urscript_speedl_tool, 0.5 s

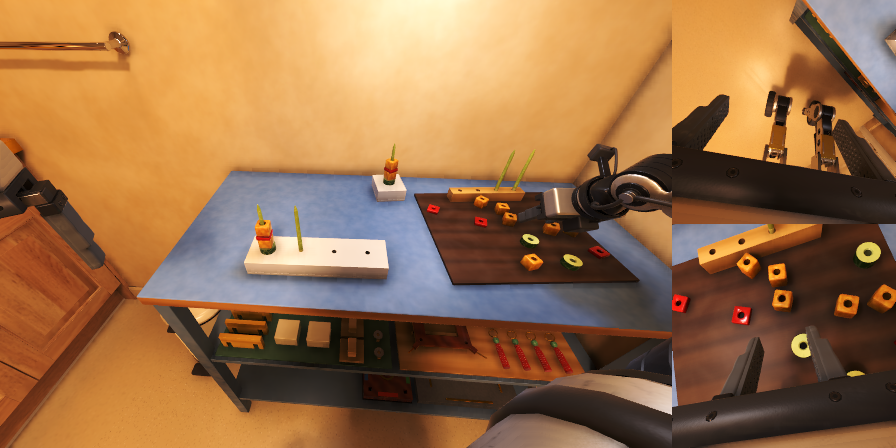R 427 349 427, 3 79 62, 100 0 -5, 46. L -310 204 160, 0 100 0, 90 0 44, 110. Camera 1257, 0 65 76, 100 0 0

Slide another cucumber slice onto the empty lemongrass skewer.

speedl(in_tool([-0.026, 0.031, 0.045, 0.00, 0.00, 0.00]), a=5) # right
rq_move(149) # right
speedl(in_tool([0.000, 0.000, 0.000, 0.00, 0.00, 0.00]), a=5) # left
rq_move(0) # left
